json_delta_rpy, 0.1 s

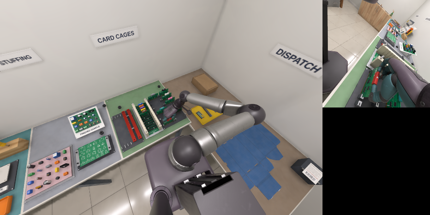R 347 -61 67, 0 2 -100, -15 99 2, 25, tips 16 19 106, 17 74 108, 6 43 74, -10 40 66, -21 39 59. Base. Camera 8 127 822, 52 -19 -84, -34 -94 0

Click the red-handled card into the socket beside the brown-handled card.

{"arm": {"grip": 0.24, "index": {"index_x": 0.9, "index_y": -0.5, "index_z": -0.5}}}
